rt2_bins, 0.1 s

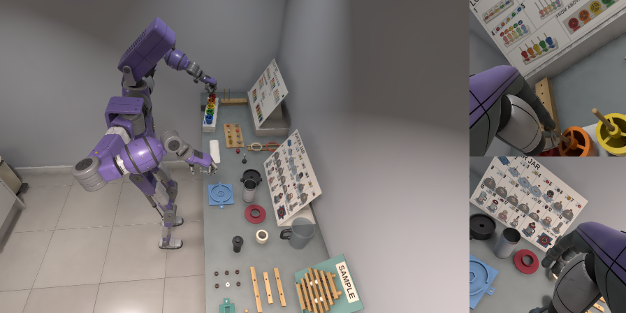R 292 -390 1192, 0 1 -100, 100 0 0, 56, tips 15 11 124, 24 82 125, 6 82 126, -10 40 66. L 362 460 1018, 4 9 -100, -99 -16 -6, 0, tips 15 -36 124, 16 -54 126, 7 -44 72, -10 -40 64. Base. Camera 310 -1147 2070, 10 69 -72, 99 -10 4

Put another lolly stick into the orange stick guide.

0 128 128 128 128 128 128 107 128 128 128 128 128 128 128 128 128 128 128 128 128 128 128 128 128 128 255 128 128 128 128 128 128 128 128 128 128 128 128 128 128 128
